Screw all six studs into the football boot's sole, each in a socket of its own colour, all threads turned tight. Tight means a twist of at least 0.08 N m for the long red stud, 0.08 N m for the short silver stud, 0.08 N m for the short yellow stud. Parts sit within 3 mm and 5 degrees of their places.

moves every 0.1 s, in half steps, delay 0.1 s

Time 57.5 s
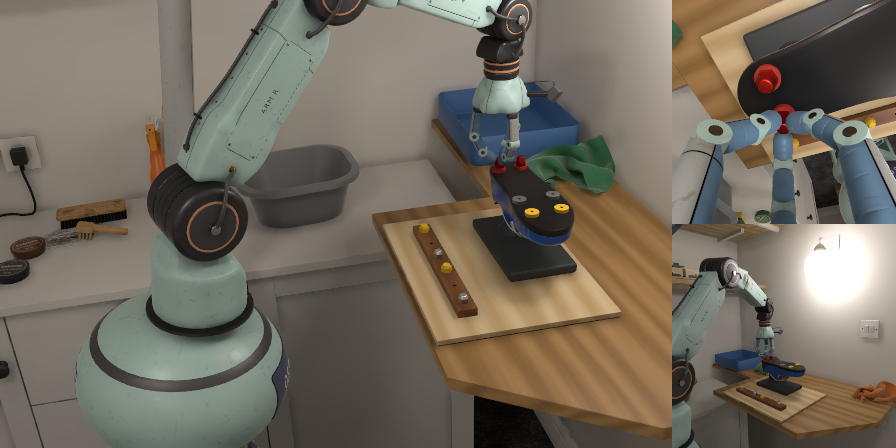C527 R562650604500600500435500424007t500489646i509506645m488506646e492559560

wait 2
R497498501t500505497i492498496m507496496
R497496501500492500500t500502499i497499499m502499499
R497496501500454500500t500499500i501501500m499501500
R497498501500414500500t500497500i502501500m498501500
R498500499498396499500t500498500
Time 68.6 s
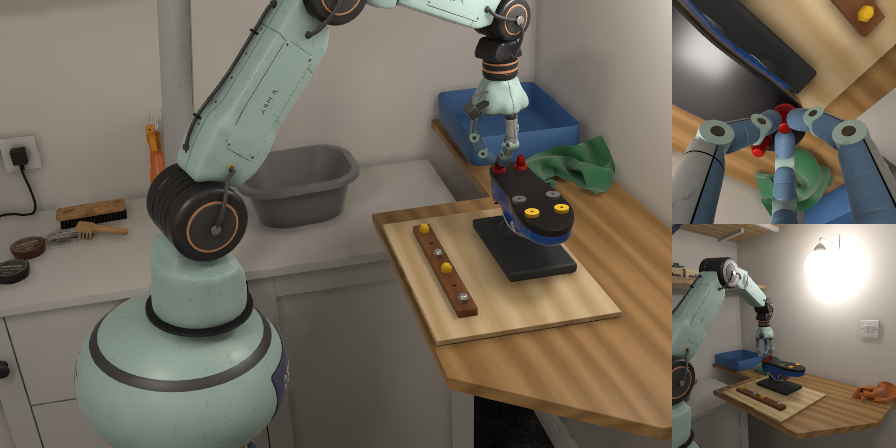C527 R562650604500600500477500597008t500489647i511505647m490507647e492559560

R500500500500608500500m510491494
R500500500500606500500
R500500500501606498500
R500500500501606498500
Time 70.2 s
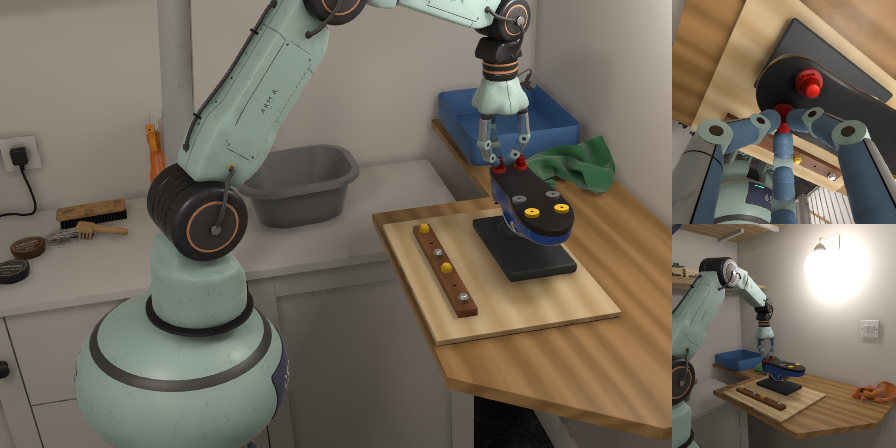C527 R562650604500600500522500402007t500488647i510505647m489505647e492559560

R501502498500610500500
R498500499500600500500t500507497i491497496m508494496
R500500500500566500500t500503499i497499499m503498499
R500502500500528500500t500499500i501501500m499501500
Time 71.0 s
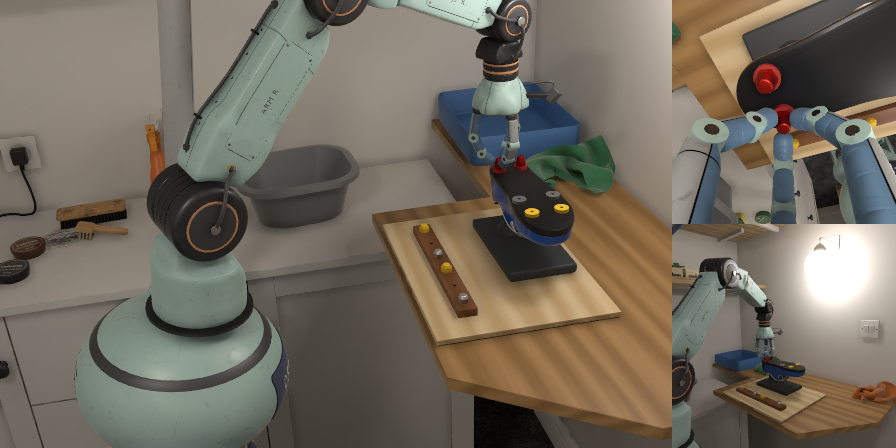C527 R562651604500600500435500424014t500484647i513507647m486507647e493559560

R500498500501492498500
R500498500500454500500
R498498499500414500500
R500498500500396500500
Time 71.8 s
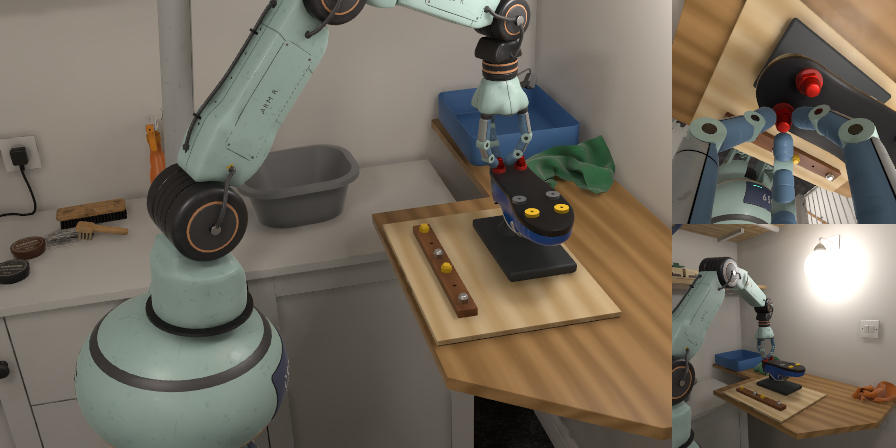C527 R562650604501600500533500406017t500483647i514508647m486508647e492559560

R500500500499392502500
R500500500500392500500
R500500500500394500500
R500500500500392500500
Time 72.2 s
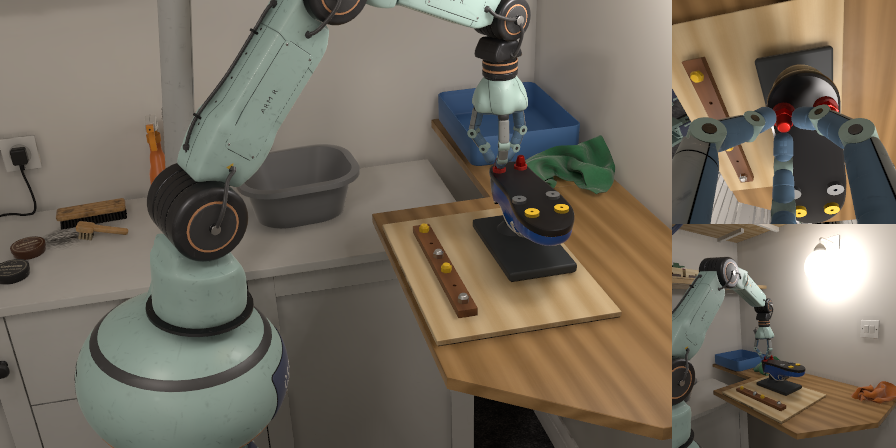C527 R562650604500600500591500459017t500483647i514508647m486508647e492559560

R500500500500392500500
R500500500499392502500
R500500500497394501500
R502500501498392499500
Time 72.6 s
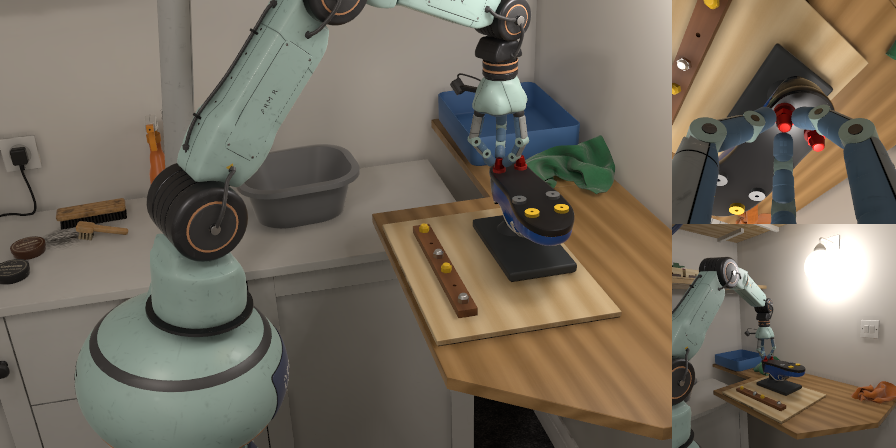C527 R562650604500600500596500529017t500483647i514508647m486508647e492559560

R500500500500392500500
R500500500500392500500
R500500500500392500500
R500500500499394502500
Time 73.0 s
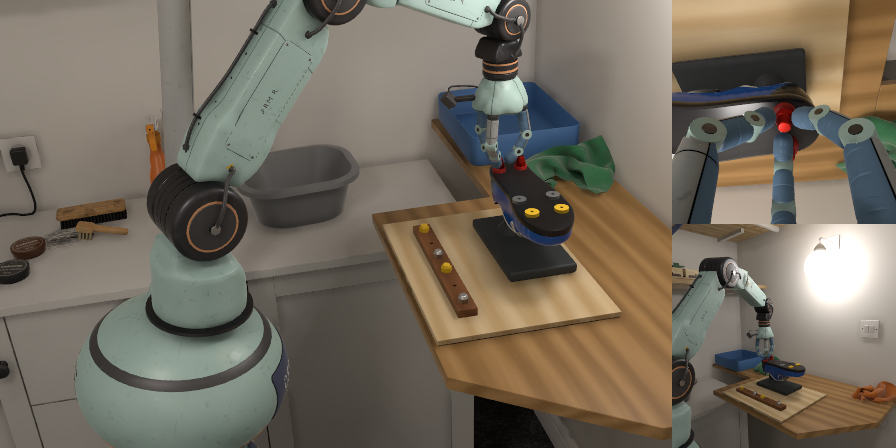C527 R562650604500600500536500593017t500483647i514508647m486508647e492559560

R500500500497392501500
R500500500498392499500
R500500500500392500500
R500500500500392500500
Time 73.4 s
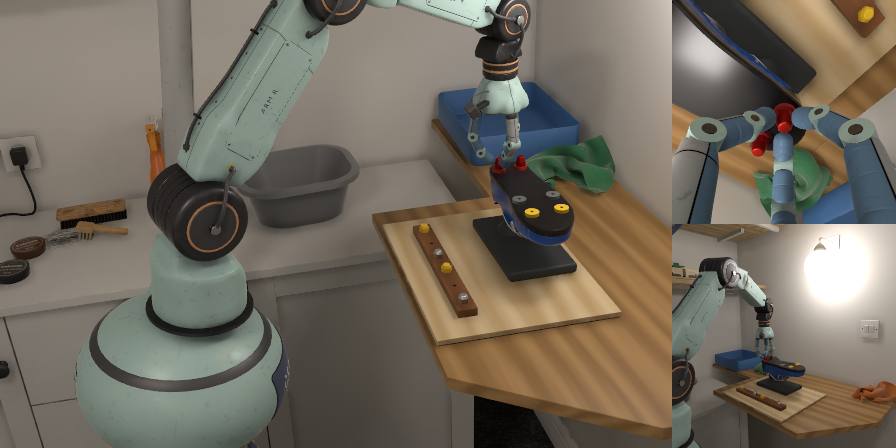C527 R562650604500600500457500590017t500483647i514508647m486508647e492559560

R500500500500392500500
R500502500500392500500
R500502500500398500500t500506500i495497500m506497500
R500502500500434500500
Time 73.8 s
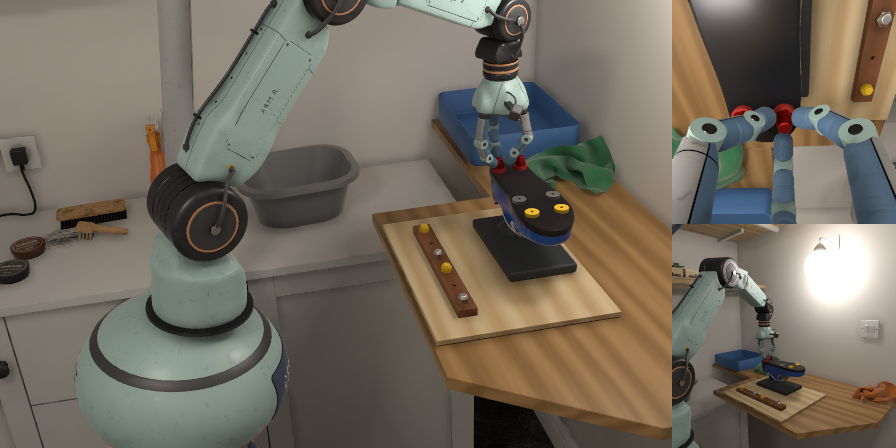C527 R562650604500600500408500540017t500483647i514508647m486508647e492559560

R500500500500470500500t500506499m506497499
Rt500502499i498499499
Rt500505497i494496496m508496495
Rt500508496i490494494m512494493
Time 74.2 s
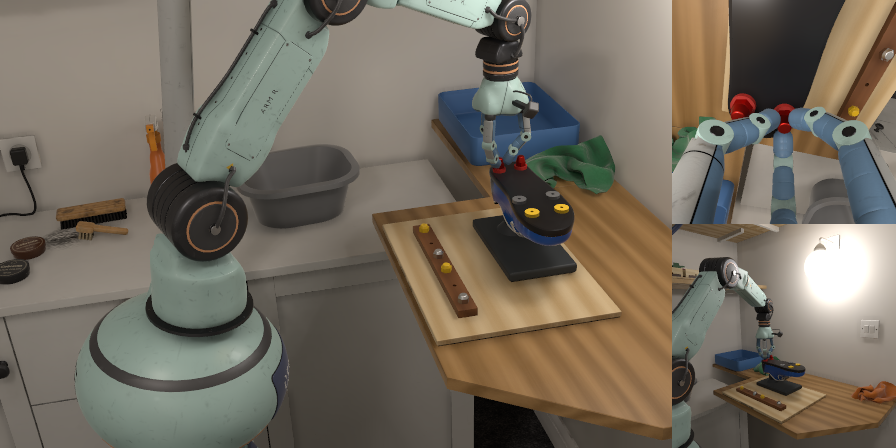C527 R562650604500600500400500509010t500488647i512507648m488506648e492559560

Rt500510495i488493493m514493492
R500500500500506500500
R500500500500544500500
R500500500500586500500
R498500499500606500500t500508496i489495494m512493493
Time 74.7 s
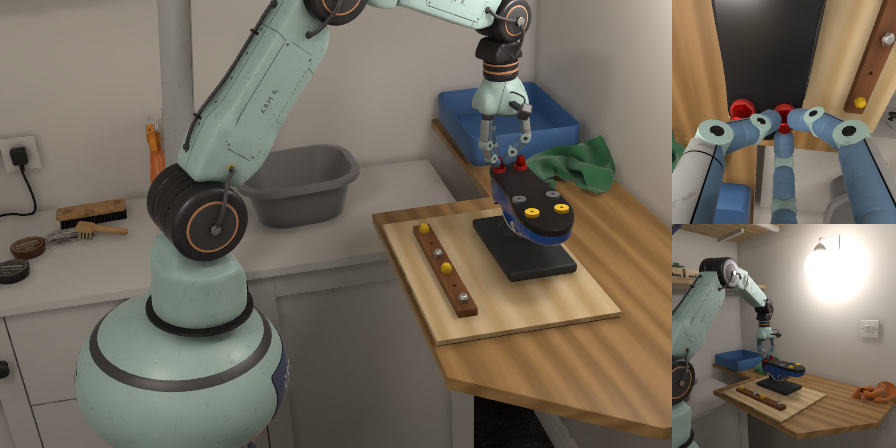C527 R562651604500600500405500532008t500489647i511506647m489506647e492559560

R498500499500606500500
R500500500500606500500i488495494
R500500500500608500500
R500500500500608500500
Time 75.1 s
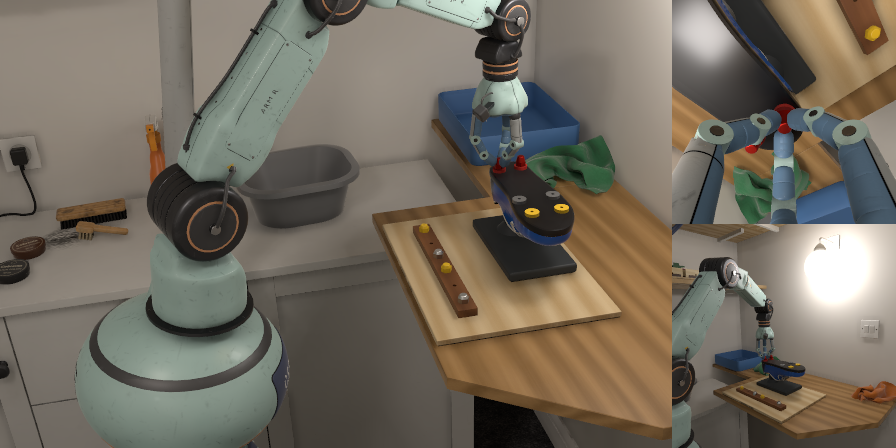C527 R562651604500600500457500591008t500488647i511506647m489506647e492559560

R500500500500608500500
R500500500500610500500
R500500500501608498500
R500500500501608498500
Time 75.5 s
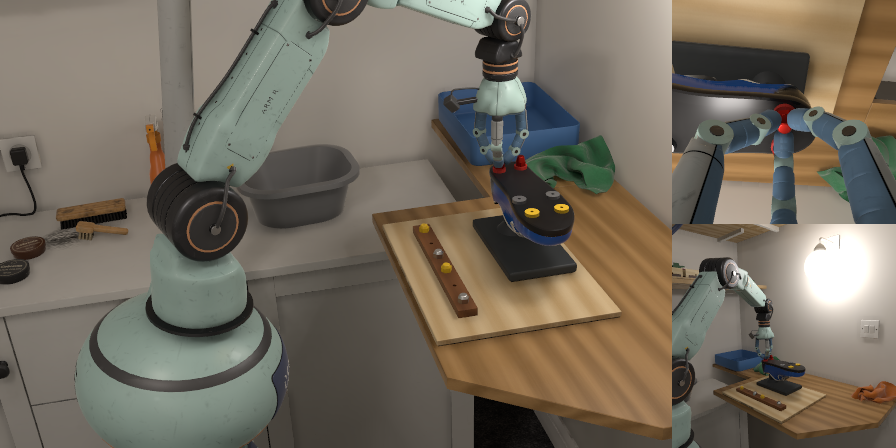C527 R562651604500600499537501593008t500488647i511506647m489506647e493559560

R500500500502606501500
R500500500502608501500
R500500500500608500500
R500500500501610498500
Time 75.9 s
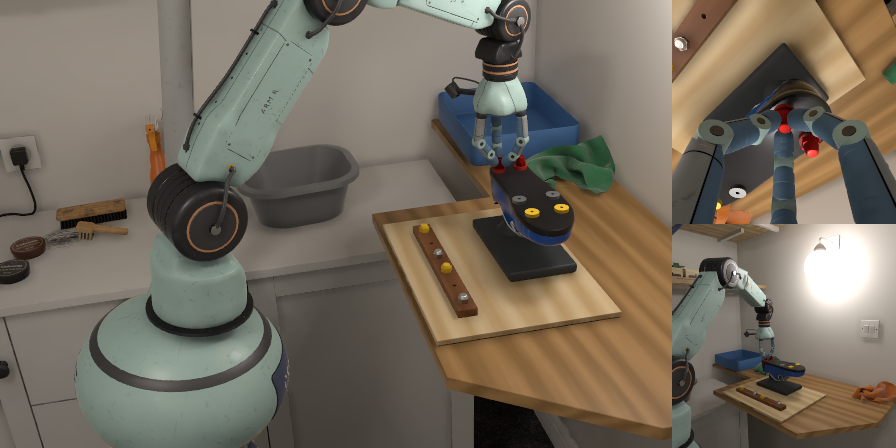C527 R562651604500600500588500547008t500488647i511506647m489506647e492559560

R500500500501606498500
R501500498500608500500
R503500499500608500500
R501500498501608498500i487496493m512492493
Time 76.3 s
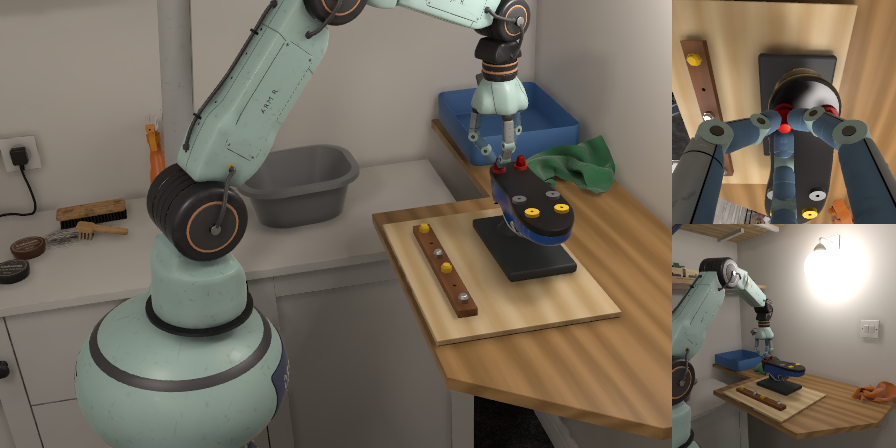C527 R562651604500600499591500458008t500488647i511505647m490506647e492559560

R501500498501608498500
R501500498502608501500
R501500498502608501500
R500500500501608498500
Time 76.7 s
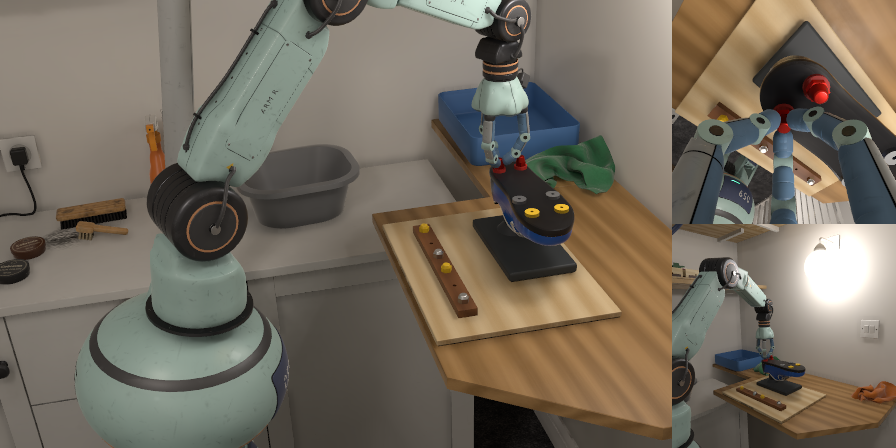C527 R562651604500600500541500409008t500488647i511505647m489505647e493559560

R500500500501606498500
R500500500500608500500
R501500498500602500500t500507497i491497496m509494495
R501500498500566500500t500502499i497499499m503498499
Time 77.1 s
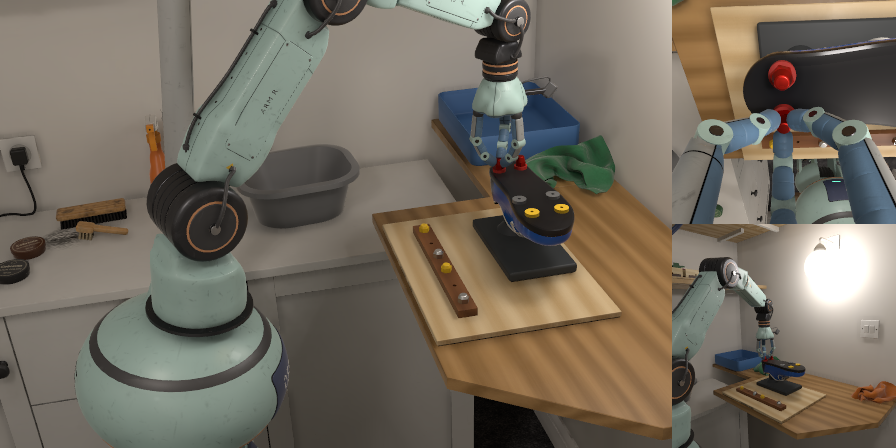C527 R562651604500600500453500412008t500488647i510506646m489505647e492559560

R500500500500528500500t500499500i501501500m499501500
R500502500500508500500t500497500i503502500m498502500
R500502500500502500500t500496500i503502500m497502500
Rm498501500
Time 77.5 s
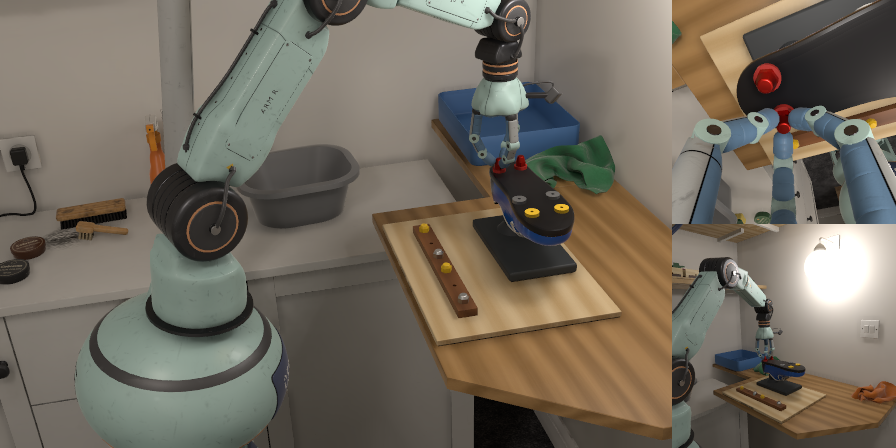C527 R562651604500600500435500424013t500486647i512507647m487507648e492559560

R500500500
R500500500500492500500m499501500
R500498500500454500500m500501499
R500496500500414500500
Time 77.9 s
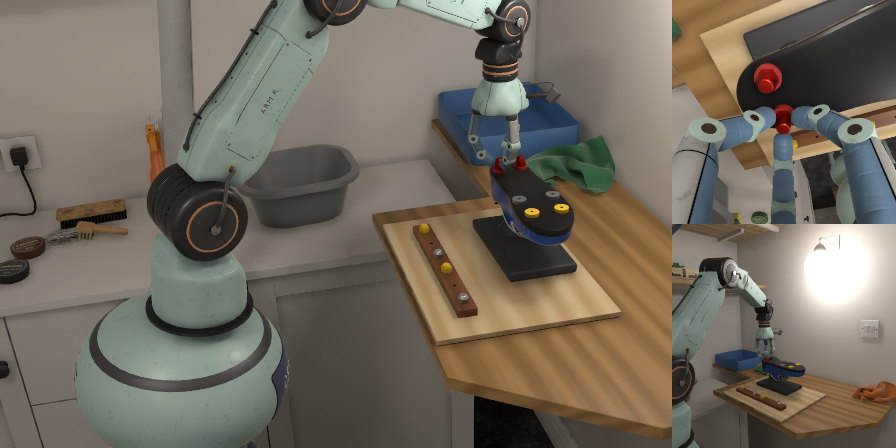C527 R562651604500600500441500419017t500483647i514508647m485508648e492559560

R500498500500398500500
R500500500498396499500
R500500500498392499500
R500500500499392502500
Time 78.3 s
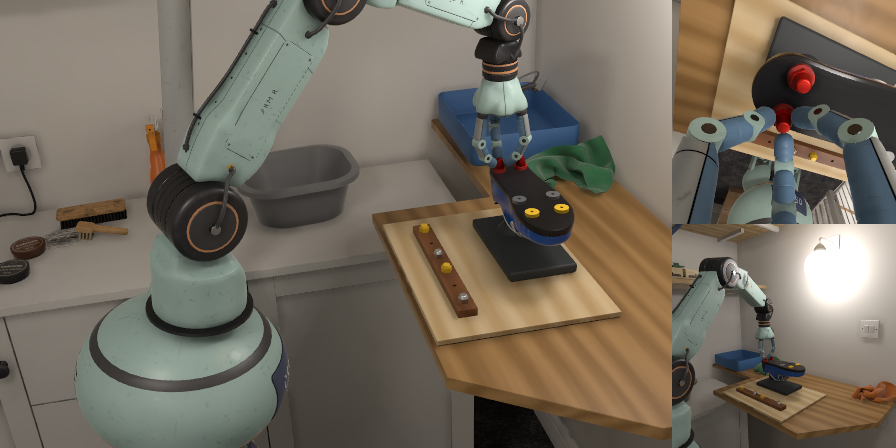C527 R562651604501600500513500401017t500483647i514508647m486508647e492559560

R500500500499392502500
R500500500500394500500
R500500500500394500500
R500500500500392500500
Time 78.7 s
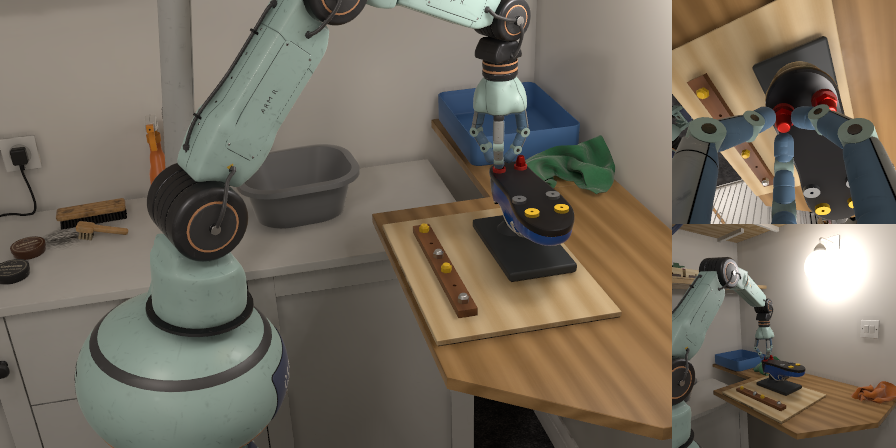C527 R562651604500600500575500433017t500483647i514508647m486508647e492559560

R500500500499394502500
R500500500497394501500
R500500500500392500500
R500500500500392500500
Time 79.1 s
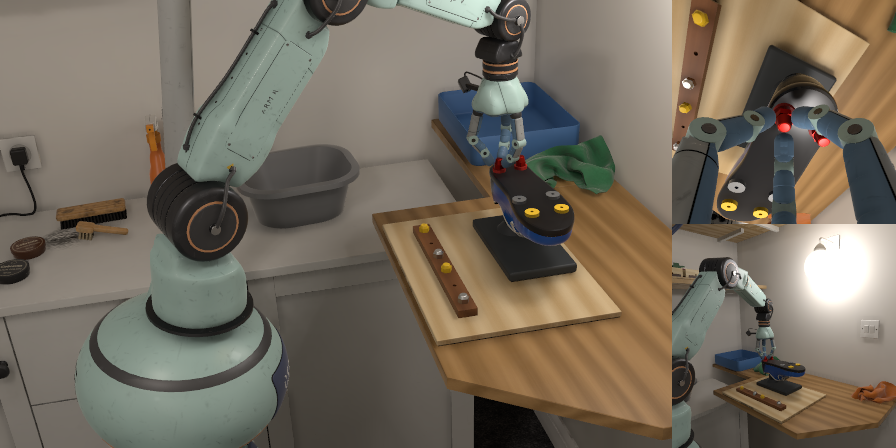C527 R562651604500600500600500509017t500483647i514508647m486508647e492559560

R500500500500394500500
R500500500500394500500
R500500500498392499500
R500500500497394501500
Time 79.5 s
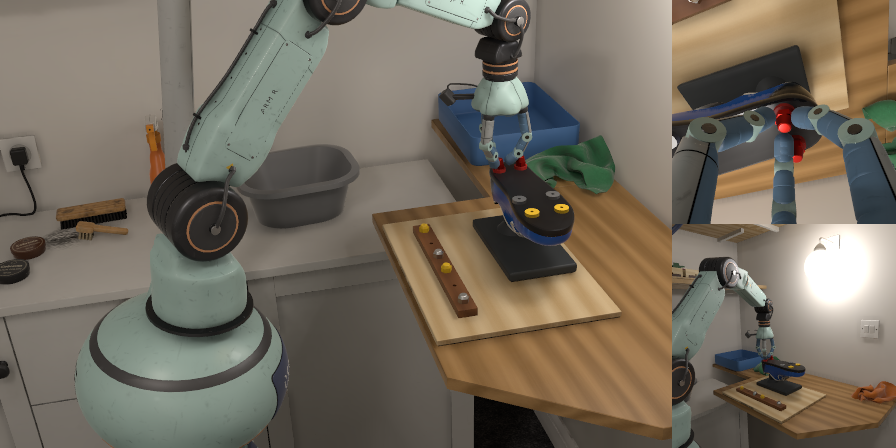C527 R562651603500600500553500585017t500483647i514508647m486508647e492559560

R500500500499394502500
R500500500500392500500
R500500500500394500500
R500500500498394499500
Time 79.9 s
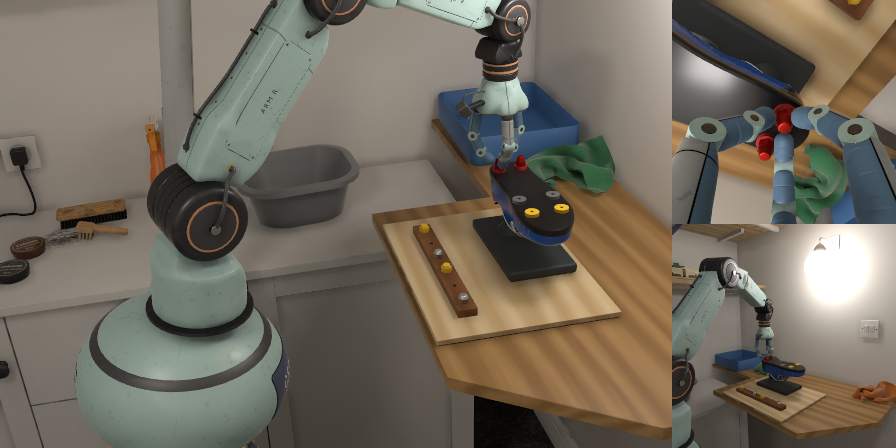C527 R562651604500600500485500599017t500483647i514508647m486508647e492559560

R500500500498392499500
R500500500500394500500
R500502500499392502500
R500502500499400502500t500506500i495497500m504497500
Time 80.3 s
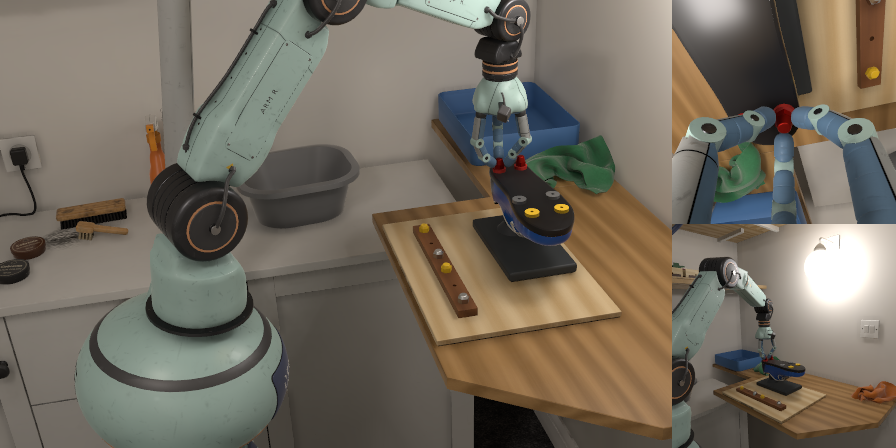C527 R562651603500600500413500549017t500483647i514508647m486508647e492559560

R500502500500434500500
R500500500501470498500t500506500i494497500m505497500
Rt500502499i497499499m502499499
Rt500508495i489494493m511495493
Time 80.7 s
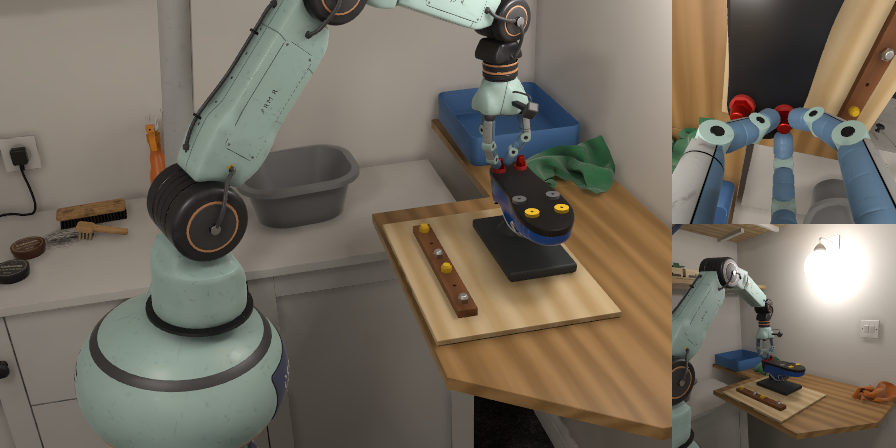C527 R562651604500600500400500509010t500487648i511506648m488506648e492559560

Rt500515491i481489487m519490487
Rt500519489i477487483m523487484
R500500500500508500500
R500500500500544500500m522488485
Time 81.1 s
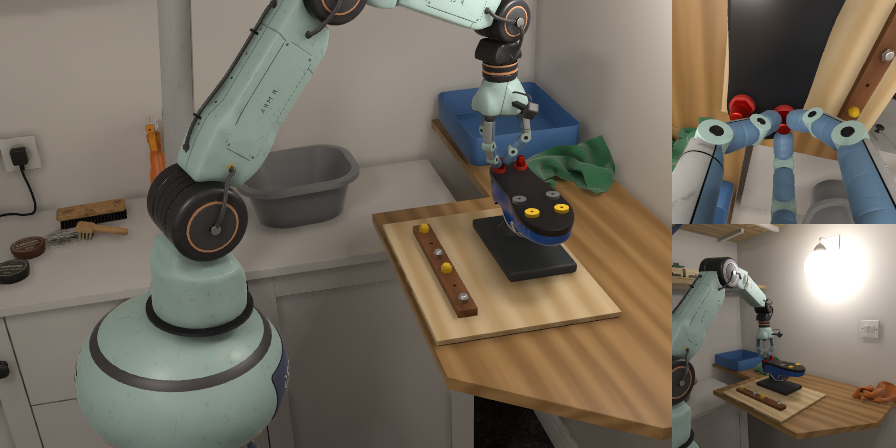C527 R562651603500600500400500509007t500489646i510505647m489506646e492559560

R500500500500586500500t500517490
R500500500500604500500
R500500500500606500500
R502500501500606500500
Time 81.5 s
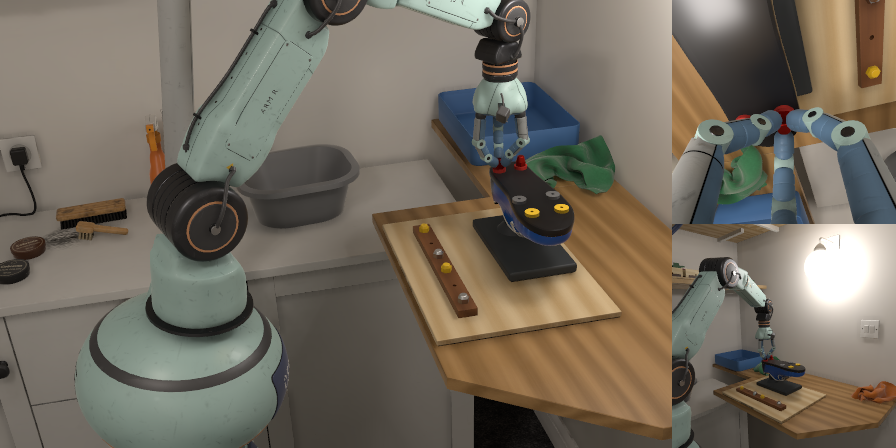C527 R562651603500600500425500566007t500489646i510505646m489506646e492559560

R502502501500608500500
R500502500501606498500
R502502501501604498500
R502502501502608501500
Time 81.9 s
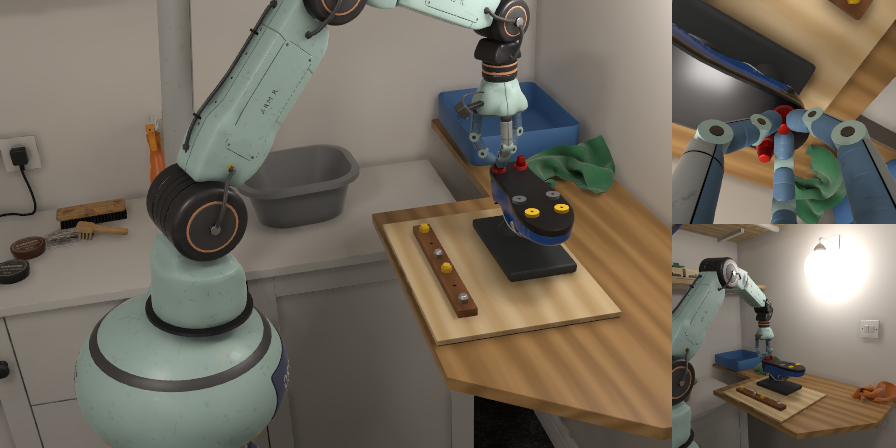C527 R562651604500600500486500599007t500489646i510505646m490506646e492559560

R502502501502608501500
R503502499500606500500
R503502499500606500500
R503502499501606498500
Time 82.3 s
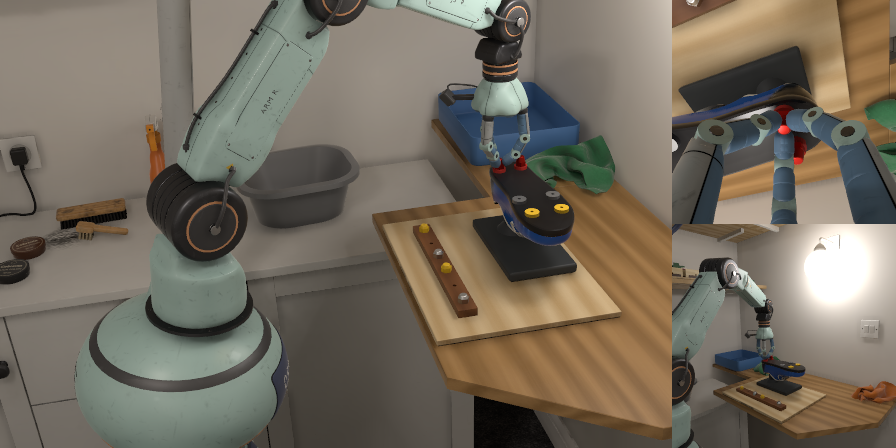C527 R562651604500600500570500571007t500489646i510505646m490506646e493559560

R501502498501606498500
R501502498500606500500
R503502499500606500500
R501502498500608500500
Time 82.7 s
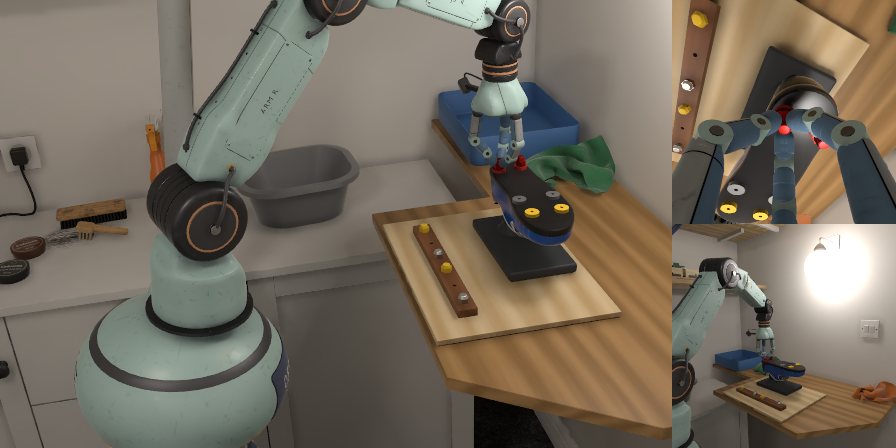C527 R562651604500600500600500499007t500489646i510505646m490506646e493559560

R501502498501604498500
R501502498500578500500
R501502498500554500500
R501502498500544500500
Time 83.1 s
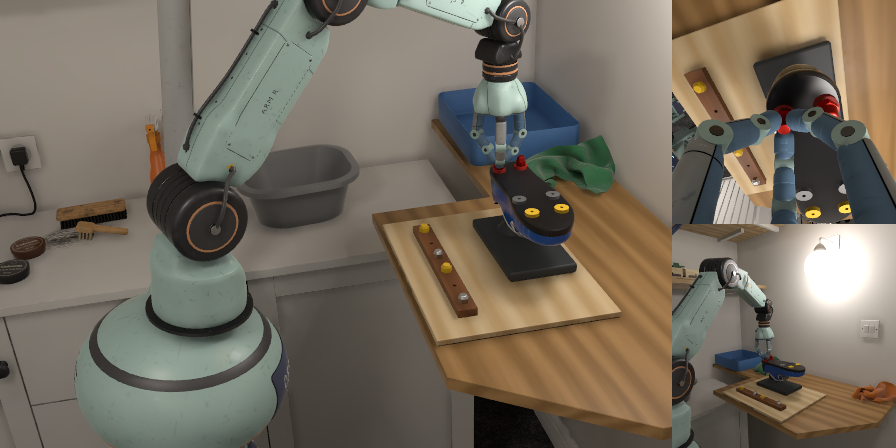C527 R562651604500600500577500437007t500489646i510505646m490506646e493559560

R501502498500540500500
R501502498500540500500i477489484m520487485
R501502498500540500500
R501502498500542500500
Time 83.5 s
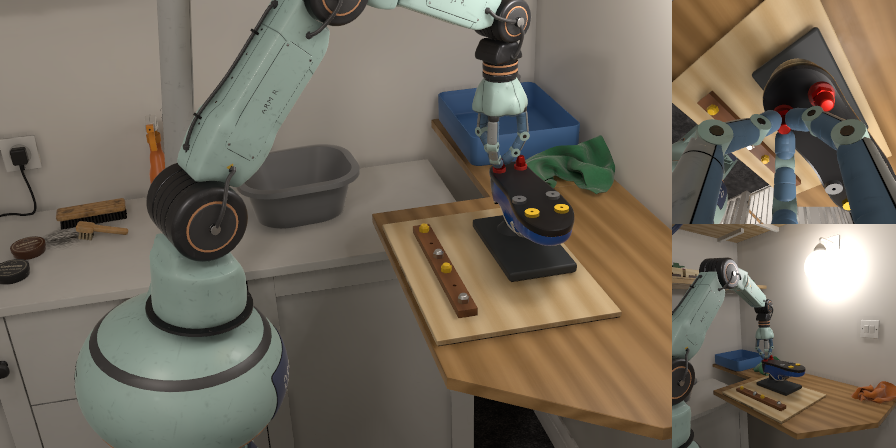C527 R562651604500600500554500416007t500489646i511504646m491507646e493560560

R501502498500542500500
R501502498500540500500i475492484m518485486
R501502498500538500500
R501502498500530500500
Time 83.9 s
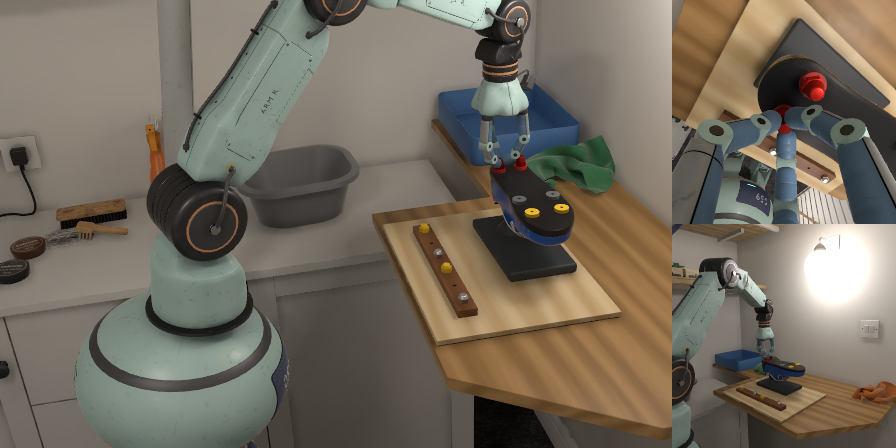C527 R562651604500600500529500404007t500489646i511503646m491508646e493559560

R501502498500520500500i474493484m518483486
R500500500500500500500
hold
R501500498500496500500i473494483m517482485
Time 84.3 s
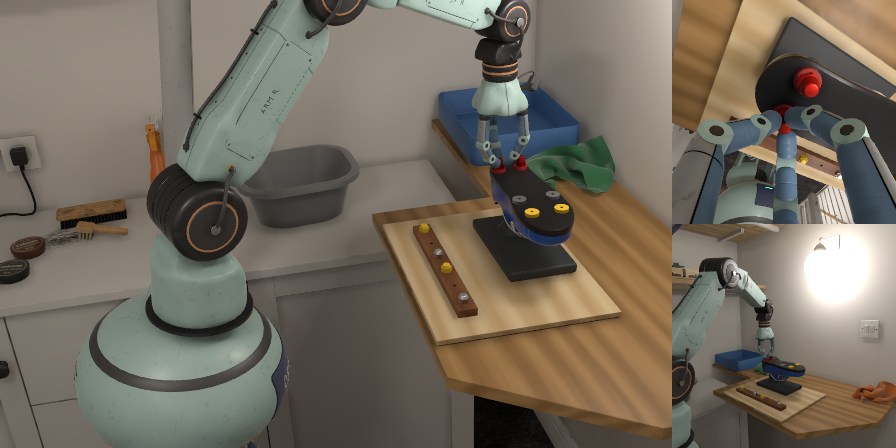C527 R562651604500600500516500401007t500489646i511503646m491508646e493559560

hold
hold
R500498500500498500500t500515491i477492485m517486487
Rt500507496i489497494m507492495
R501496498500498500500t500499500i501500500m499500500
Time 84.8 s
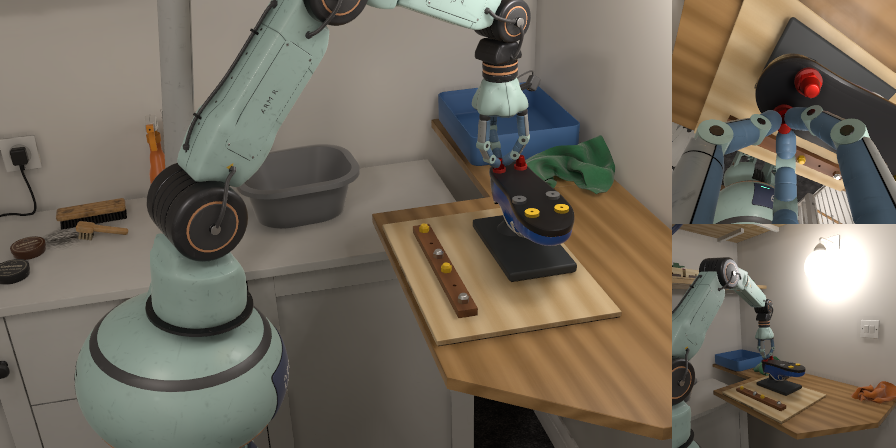C527 R562651604500600500518500402007t500489646i511503646m491507646e492559560

Rt500497500i502501500m498501500
R500498500t500496500i504502500m496502500
Rt500495500i505505500m495503500
Ri503505500m496501500
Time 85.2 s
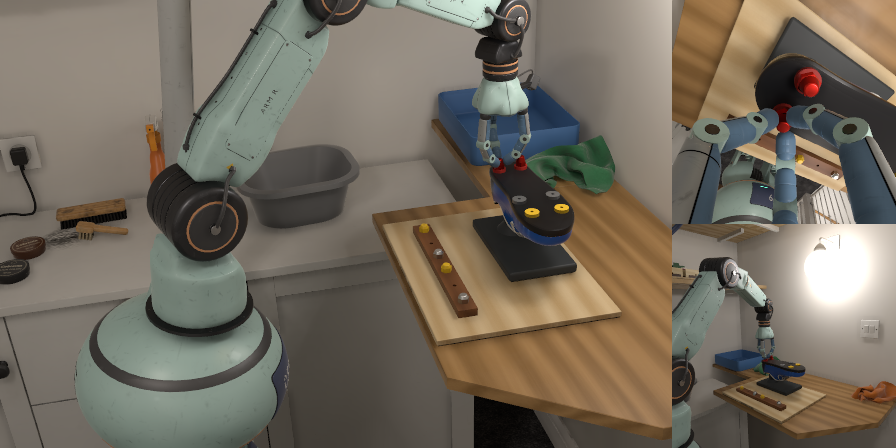C527 R562651604500600500519500402012t500486646i513504647m489508646e492559560

R500498500t500495500i504505500m495502500
R500490500
R499480497500496500500t500494500i505504500m494502500
R496470487500482500500t500493500i506504500m493503501
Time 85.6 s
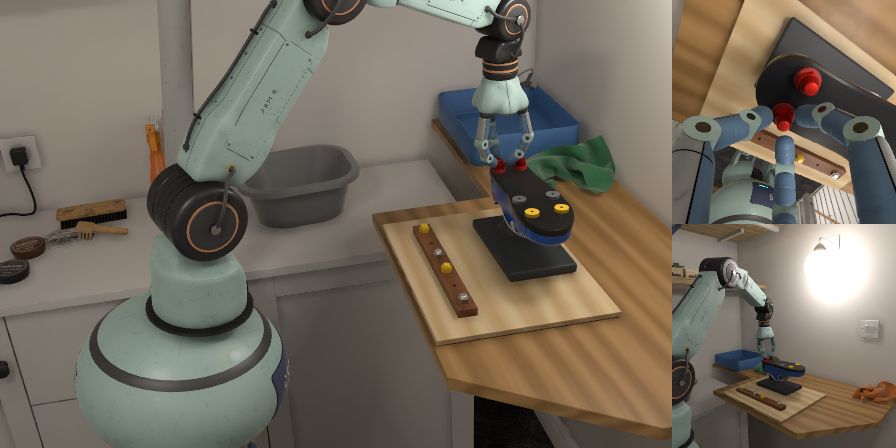C527 R562650604500600500519500402024t500480646i518509647m484510646e492559560

R490464475500466500500
R484468461500458500500t500491500i508505500m491505500
R481476453500458500500t500495500i505503500m495503500
R484488456499458502500t500489500i510506500m490506500
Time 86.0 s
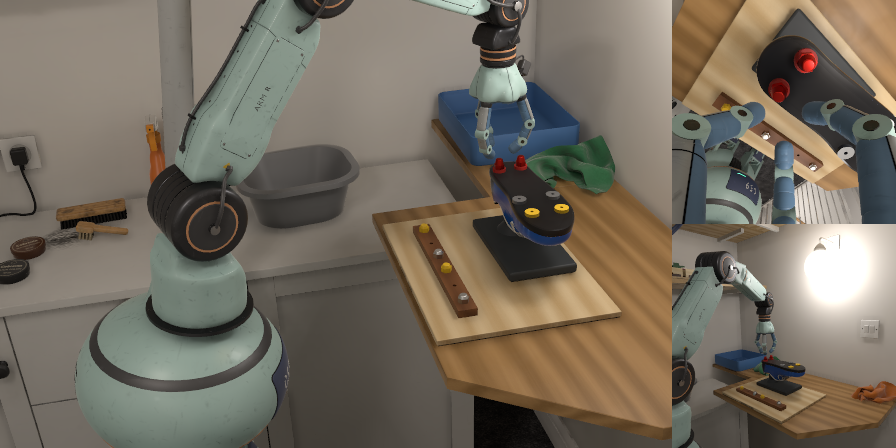C527 R560643599500600500540500408039t500472646i524513647m477514647e488555556

R488496470499460502500
R495500484499476502500
hold
hold
